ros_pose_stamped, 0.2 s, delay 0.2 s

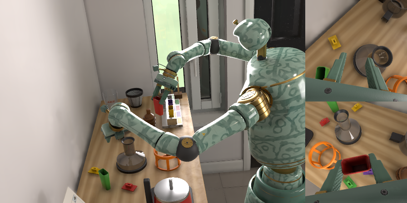R 577 90 241, 30 56 -77, 89 -46 1, 50. L 661 387 201, 47 -35 -81, -60 -80 0, 38. Base. Camera -113 1489 1040, 41 -79 -46, -91 -41 -10
right_pose: {position: {x: 0.5765, y: 0.0905, z: 0.2406}, orientation: {x: -0.802, y: -0.491, z: -0.293, w: 0.173}}
right_gripper: {position: 0.0496}
left_pose: {position: {x: 0.6607, y: 0.3867, z: 0.2012}, orientation: {x: 0.902, y: -0.302, z: 0.292, w: 0.096}}
left_gripper: {position: 0.0383}
base: {forward: 0.0000, left: 0.0000, turn_left: 0.000}

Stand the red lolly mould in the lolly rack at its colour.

right_pose: {position: {x: 0.5961, y: -0.0041, z: 0.2604}, orientation: {x: -0.843, y: -0.416, z: -0.308, w: 0.147}}
right_gripper: {position: 0.0462}
left_pose: {position: {x: 0.6566, y: 0.4741, z: 0.1927}, orientation: {x: 0.932, y: -0.219, z: 0.283, w: 0.060}}
